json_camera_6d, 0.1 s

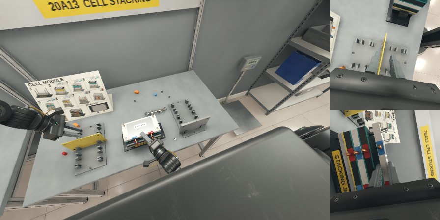R -118 137 649, -70 -56 45, -2 -61 -79, 17. L -448 113 608, 40 41 82, 33 77 -55, 26. Base. Camera 1601, 0 -59 -81
{"right": {"position": [-0.118, 0.137, 0.649], "rotation": [-0.715, 0.560, -0.419, -0.017, -0.613, -0.790], "gripper": 0.017}, "left": {"position": [-0.448, 0.113, 0.608], "rotation": [0.853, -0.493, -0.168, 0.335, 0.766, -0.549], "gripper": 0.026}, "base": [0.000, 0.000, 0.000]}

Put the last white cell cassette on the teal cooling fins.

{"right": {"position": [-0.117, 0.138, 0.646], "rotation": [-0.716, 0.561, -0.415, -0.011, -0.604, -0.797], "gripper": 0.031}, "left": {"position": [-0.467, 0.131, 0.628], "rotation": [0.853, -0.494, -0.168, 0.335, 0.766, -0.549], "gripper": 0.026}, "base": [0.000, 0.000, 0.000]}
